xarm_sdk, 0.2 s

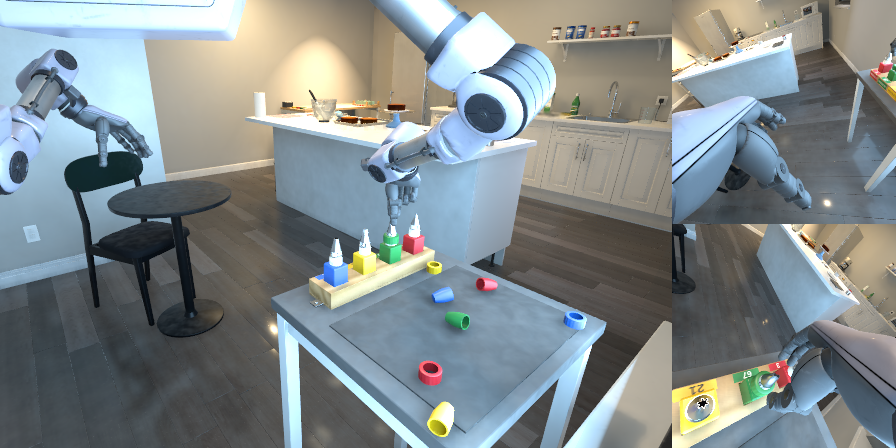R 285 -454 1014, 0 -1 -100, 94 -33 0, 50, tips 14 14 124, 23 79 126, 5 79 125, -11 40 65, -27 37 59. L 460 194 1146, -18 -27 -95, -77 64 -4, 96, tips 15 12 123, 26 -105 124, 5 -106 125, -16 -106 122, -40 -102 103. Base. Camera -581 -147 1347, 92 -17 -37, -18 -98 1
right.set_servo_cartesian([284.8, -453.6, 1013.6, 179.8, 0.3, 70.6])
right.set_gripper_position(441)
right.move_thumb(14.4, 14.3, 124.3)
right.move_index(23.4, 79.2, 125.5)
right.move_middle(5.0, 79.2, 125.2)
right.move_ring(-11.3, 40.3, 65.5)
right.move_little(-27.0, 37.4, 59.3)
left.set_servo_cartesian([459.8, 193.9, 1146.0, -177.9, -18.6, -130.6])
left.set_gripper_position(850)
left.move_thumb(15.0, 12.0, 123.1)
left.move_index(25.9, -105.4, 124.4)
left.move_middle(5.0, -106.2, 125.3)
left.move_ring(-16.1, -106.3, 121.7)
left.move_little(-39.7, -102.0, 103.2)
base.move(0.0, 0.0, 0.0)

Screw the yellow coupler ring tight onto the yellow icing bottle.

right.set_servo_cartesian([284.4, -470.6, 1027.7, 179.8, 0.2, 64.1])
right.set_gripper_position(445)
right.move_thumb(14.5, 14.3, 124.3)
right.move_index(23.1, 79.6, 125.7)
right.move_middle(5.0, 79.7, 125.4)
right.move_ring(-11.4, 40.6, 65.5)
right.move_little(-27.2, 37.3, 59.4)
left.set_servo_cartesian([459.8, 194.2, 1146.0, -177.9, -18.5, -130.6])
base.move(0.1, -0.1, 0.0)
